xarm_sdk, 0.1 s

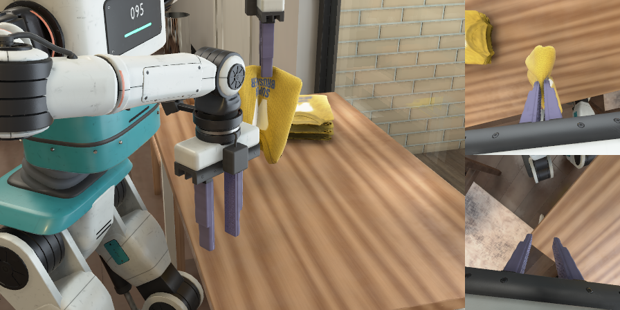R 370 -201 143, 0 0 -100, 43 90 0, 43. L 305 278 257, 1 -2 -100, 44 -90 2, 7. Base. Camera 637 -917 638, -29 86 -43, 95 32 0
right.set_servo_cartesian([370.1, -200.6, 142.9, 179.8, -0.1, 154.5])
right.set_gripper_position(288)
left.set_servo_cartesian([305.1, 278.5, 257.1, 178.9, 0.1, 26.4])
left.set_gripper_position(47)
base.move(0.0, 0.0, 0.0)

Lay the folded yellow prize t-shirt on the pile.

right.set_servo_cartesian([370.2, -200.7, 142.8, 179.9, -0.1, 154.5])
left.set_servo_cartesian([322.6, 290.3, 258.1, 177.9, 0.1, 24.3])
left.set_gripper_position(32)
